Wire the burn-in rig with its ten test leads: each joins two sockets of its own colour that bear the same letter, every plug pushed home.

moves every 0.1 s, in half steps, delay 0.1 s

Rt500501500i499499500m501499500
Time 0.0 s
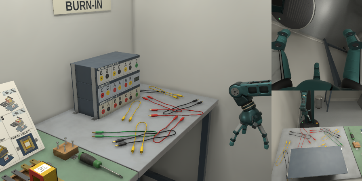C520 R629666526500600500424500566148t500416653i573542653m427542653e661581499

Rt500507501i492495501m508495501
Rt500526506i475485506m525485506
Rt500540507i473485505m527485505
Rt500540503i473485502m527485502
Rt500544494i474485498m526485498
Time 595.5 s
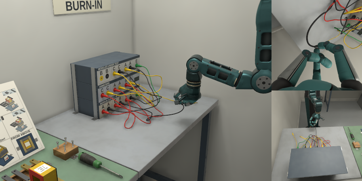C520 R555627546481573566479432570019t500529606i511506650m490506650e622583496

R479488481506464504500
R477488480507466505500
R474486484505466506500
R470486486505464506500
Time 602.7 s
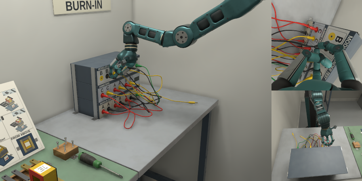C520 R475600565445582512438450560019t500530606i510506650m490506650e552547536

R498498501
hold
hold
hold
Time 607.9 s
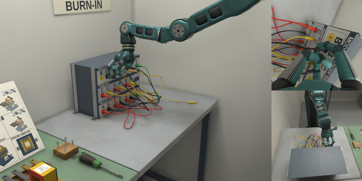C520 R472601566446584511437451561020t500530606i510506649m488507649e549541537

hold
R494498505501500502500
hold
hold
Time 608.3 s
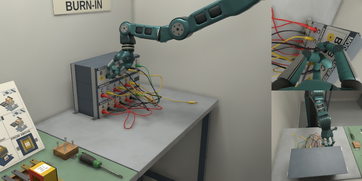C520 R472601566446584511437451561020t500530606i510506649m488507649e548539538

Ri511506499m490506499
Ri511506498m489506498
Ri511506498m489506498
Ri508504501m494504501
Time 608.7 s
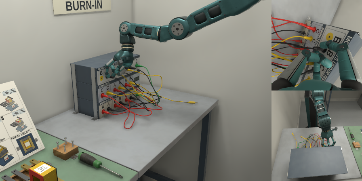C520 R471601566446583511437451561031t500530606i517510647m481511647e548539538

Ri500500504m501499504
Ri496498504m505497504
Ri496497503m505497503
hold
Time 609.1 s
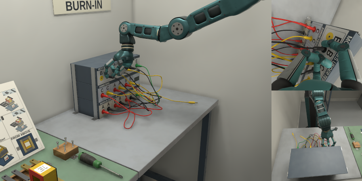C520 R471601567446583511437451561033t500530606i519511651m480511651e548539538

hold
hold
R506500495507502505500
R515500490513504512500
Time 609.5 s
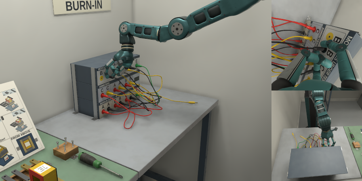C520 R471601567445583512438450560030t500530606i518510652m482510652e548539538

R521502487516504514500
R519500488516502514500
R512500492509502509500
hold
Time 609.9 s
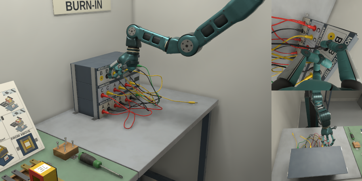C520 R475601564438575522445438556030t500530606i518510652m482510652e557555531

hold
hold
hold
hold
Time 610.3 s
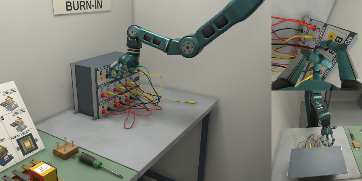C520 R475601564438575522445438556030t500529606i518510652m482510652e558556530

Ri483490494m517490494
Ri479488488m521488488
Ri479488487m521488487
Ri479488484m521488484
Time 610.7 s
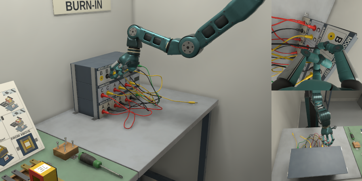C520 R475601564438575522445438556018t500530606i510506650m490506650e558556530

hold
hold
hold
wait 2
R492498506
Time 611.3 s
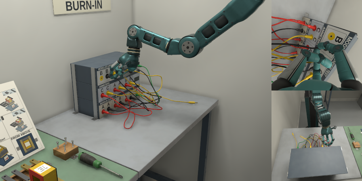C520 R475601564438575522445438556018t500529606i510506650m490506650e558556530

R484496513
R479494515
R475494517
R479496515
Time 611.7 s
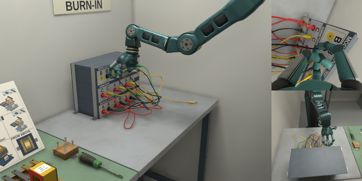C520 R473601565439576522444439556017t500530606i509505649m491505649e556554531

R479494515
hold
hold
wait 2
R487496511
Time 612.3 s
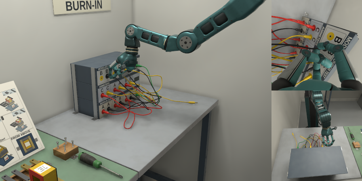C520 R473601565439576521444439556017t500530606i509505649m491505649e555552532

R494498505
R496498502
R502500499
hold
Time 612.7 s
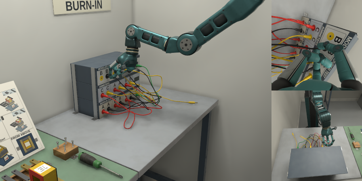C520 R473601565438576522445438556017t500530606i509505649m491505649e557554531

hold
Ri496498495m504498495
Ri511506498m489506498
hold
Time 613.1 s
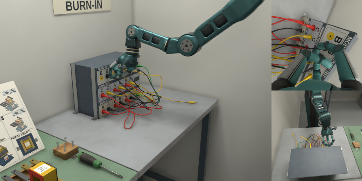C520 R473601565438575522445438556019t500530606i510506648m490506648e557555531

Ri511506498m489506498
Ri506503503m494503503
Ri500500505m500500505
Ri496498504m504498504
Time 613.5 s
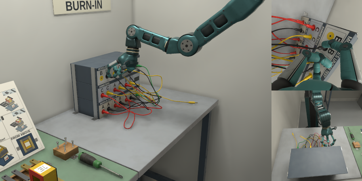C520 R473601565438575523445438556036t500529606i521512648m479512648e557555531

Ri496498503m504498503
hold
hold
hold
R522484491511502508500
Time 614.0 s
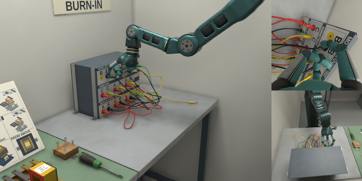C520 R473601565438575522445438556031t500530606i518510652m482510652e557555531

R545470482523506515500
R561470478527510518500
R579480487529518517500
R596492499527524513500
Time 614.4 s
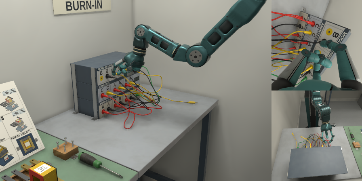C520 R481596563433565534453426549030t500530606i518510652m483510652e568567523

R599498506523524506500
R598502512517522503500
R597506514511520499500
R597510514506518495500
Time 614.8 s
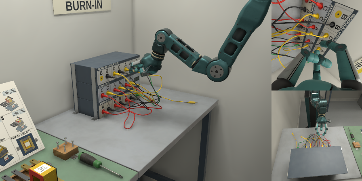C520 R502595564436553556466416542030t500530606i518510652m483510652e586578513

R597516514504516494500
R594520518504516496500
R593522520504518496500
R592526523503520496500
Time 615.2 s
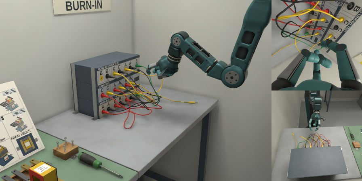C520 R524598568446553565469415543030t500530606i518510652m483510652e600582508

R589528527501522497500
R586528529499526498500
R585528531496532496500
R584528534490538494500
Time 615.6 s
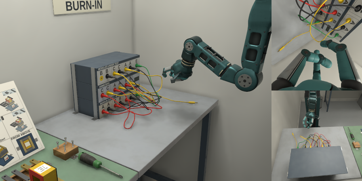C520 R544604574459554574474416547030t500529606i518510652m483510652e611584502

R581532536486542494500
R575532538481544494500
R564532539478546496500
R550530538479548497500
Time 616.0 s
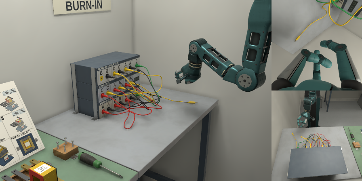C520 R563611582484563576487422561030t500530606i518510652m483510652e611584502

R534530537479550499500
R523528538483552502500
R516526537486550503500
R513524534487548504500
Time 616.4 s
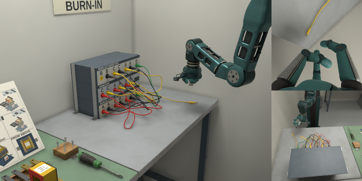C520 R573618590512574566513432573030t500529606i518510652m483510652e604582513

R511524530487550504500
R510524529487552506500
R510524529490550507500
R508524525491550509500
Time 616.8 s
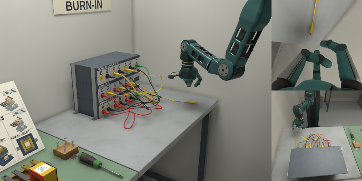C520 R576623596532581550543441568030t500530606i518510652m483510652e599579524

R506524521491552509500
R505524520494552510500
R502526517494550510500
R499528516495550512500
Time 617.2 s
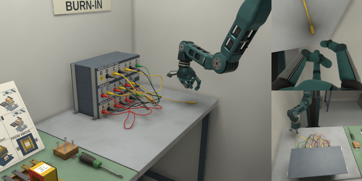C520 R578629601543585530570448549030t500530606i518510652m483510652e596575534

R497528517496550511500
R495530516498550510500
R493532517498552510500
R491532518499552512500
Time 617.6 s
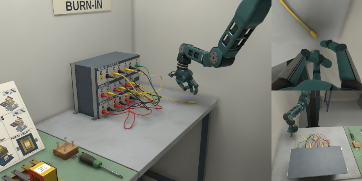C520 R577636604544589509587455520030t500530606i518510652m483510652e594570542

R491532518501550511500
R492528515502542508500
R495514507503522505500
hold
